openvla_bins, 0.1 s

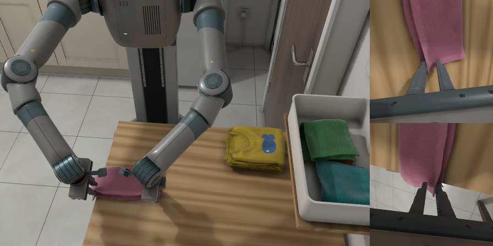R -330 235 1357, 5 38 92, -8 92 -38, 22. L -101 243 1348, 4 38 92, 8 -92 38, 24. Base. Camera 1184, -1 -68 -74

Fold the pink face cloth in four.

127 128 124 124 128 128 60 128 128 124 124 127 129 53 128 128 128
